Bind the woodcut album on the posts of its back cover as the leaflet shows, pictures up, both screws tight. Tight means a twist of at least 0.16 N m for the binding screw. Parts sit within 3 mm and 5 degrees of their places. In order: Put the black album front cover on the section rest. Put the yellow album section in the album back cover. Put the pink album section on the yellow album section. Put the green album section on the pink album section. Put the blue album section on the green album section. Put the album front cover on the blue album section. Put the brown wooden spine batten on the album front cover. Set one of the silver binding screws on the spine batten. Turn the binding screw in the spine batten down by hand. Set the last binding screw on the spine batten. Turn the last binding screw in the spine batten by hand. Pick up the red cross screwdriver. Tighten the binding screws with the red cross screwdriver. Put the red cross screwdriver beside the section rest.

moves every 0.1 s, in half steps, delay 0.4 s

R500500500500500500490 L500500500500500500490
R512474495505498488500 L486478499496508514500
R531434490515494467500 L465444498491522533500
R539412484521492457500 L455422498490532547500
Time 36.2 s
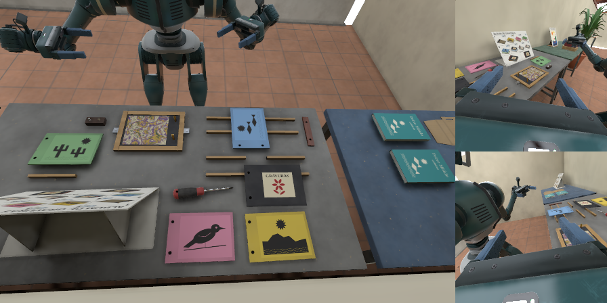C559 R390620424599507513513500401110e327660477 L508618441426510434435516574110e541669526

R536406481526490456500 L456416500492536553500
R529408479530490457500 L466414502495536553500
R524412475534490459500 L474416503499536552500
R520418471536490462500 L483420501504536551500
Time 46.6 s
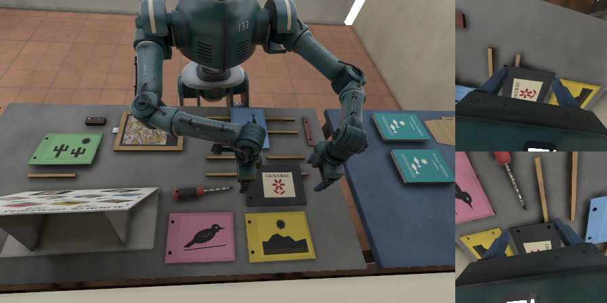C559 R522664324501600500496500600090e454621354 L582663327498600500503500400090e611622396

R505554506510500500500 L502554506510498500500
R504542502503500500500 L498540501
R507524499 L494524499
R513510500 L487512497
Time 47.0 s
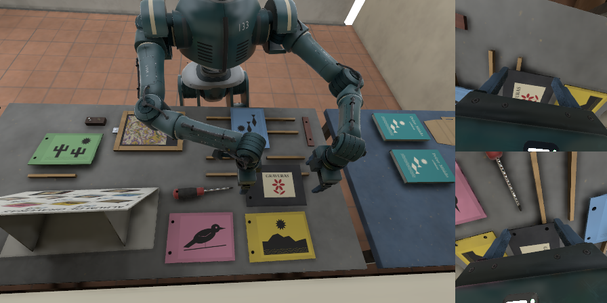C559 R523670325503600509496491600090e456625355 L582669328498600508503508400090e609624394

R514502501 L486504499
R513500503 L487500500
hold
R513500503 L486500499
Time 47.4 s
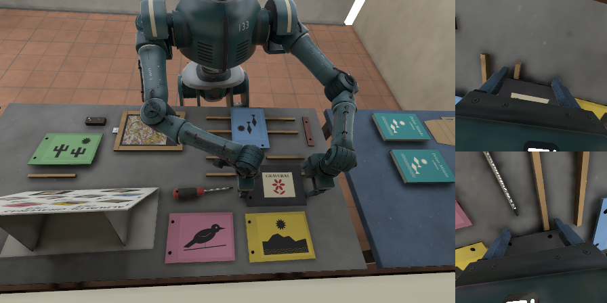C559 R525679326503599513496487599090e458629356 L582678329498599513504513401090e607627393

hold
hold
R513496503 L486498499
R513492503 L487494497
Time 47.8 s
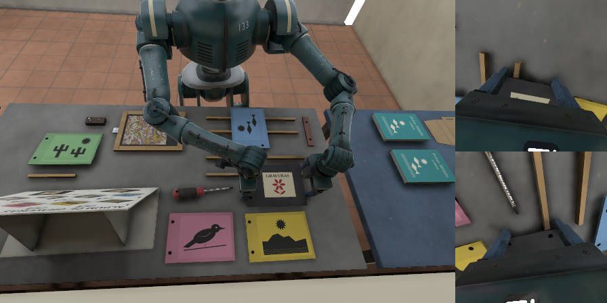C559 R525679326502599513496487599090e460629357 L581679329500599513504513401090e606628393

R511480504496502495500 L487482497495500504500
R511468504493502495500 L487468497494500505500
R510450502489502496500 L486454499488500505500
R511440501486500496500 L487444500485498504500
R508440501486496496500 L485444507485494504500
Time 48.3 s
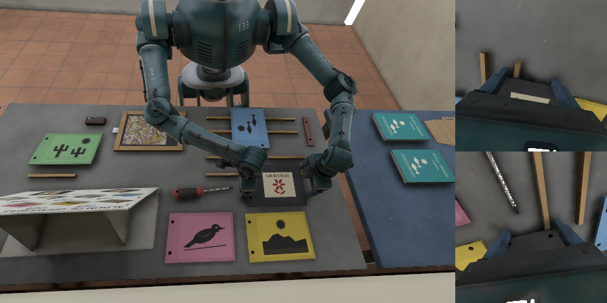C559 R525679326501599513496487599090e460629356 L581678329500599513504513401090e606627393

R507450499489490496500 L481452515488490505500
R502468496493482498500 L475470526493482504500
R501484494497474497500 L471486537495474504500e522498523
R502494493499470496500e495488497 L467496542497470505500
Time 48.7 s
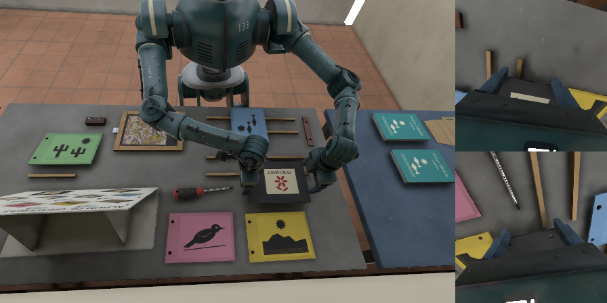C559 R525670326501600506496494600090e458625355 L581670329500600506504506400090e609625395

R502498493502468496500 L466498544498468504500
R503498495502468496500 L463500546498468504500
R505500496502468496500 L462500545498468504500
R507500496502468496500 L462498545498466504500
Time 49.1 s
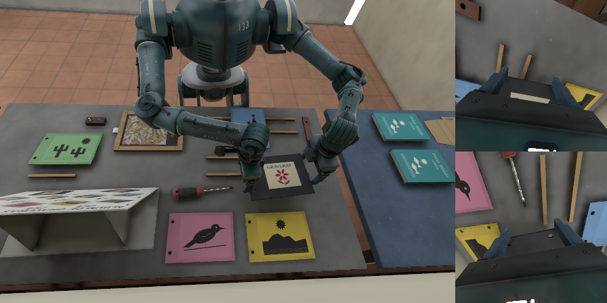C559 R524664324500600500483500599090e456622354 L579663335500600500517500401090e614624400

R510500500503466497500 L460498543498466504500
R511500501502468499500 L459498541498466504500
R511500501503468497500 L459500539497468503500e506496508
R514500501503466497500 L458500537495466504500e507484505
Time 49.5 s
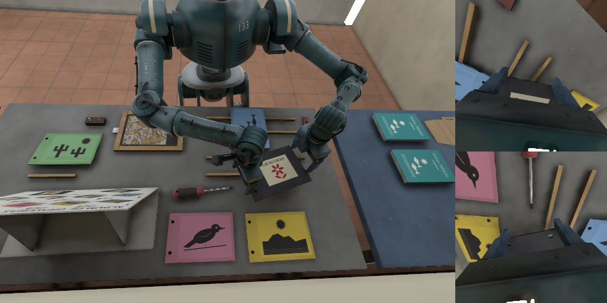C559 R522664322501600500461500592090e455620354 L574664345500600500539500408090e618625404

R515500503503466497500 L455498537495466504500
R516500507503468497500 L455498534497466503500
R516500507503468497500 L454498533497466503500
R518500509503466497500 L452498529495466504500
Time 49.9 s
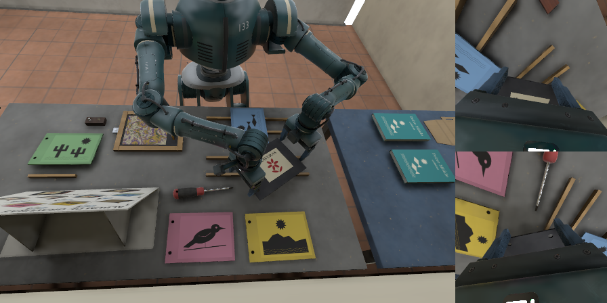C559 R522664320500600500440500580090e456619354 L567664355500600500560500420090e619626407

R520500512503466497500 L452498529495466504500e493496488
R521500513503468497500 L452498527497466503500e490486482
R520500515504468499500 L451498525497468503500e484492477
R520502518504468499500 L452498521495468504500e482500478
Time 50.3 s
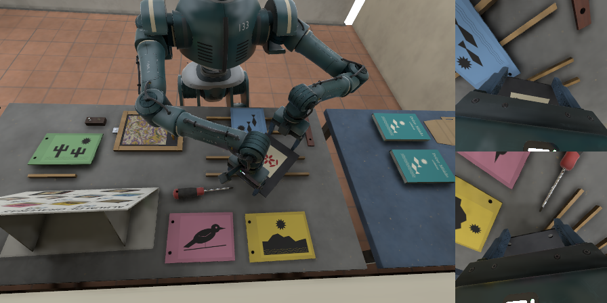C559 R524664319500600500423500564090e458619354 L559665364501600500577499437090e619626406

R521502519504470499500 L456500518494470502500e484494477
R520500518504478499500 L465498511496478501500e488484479
R513500515504486499500 L476496502496486501500e489486483
L486496496e496492493
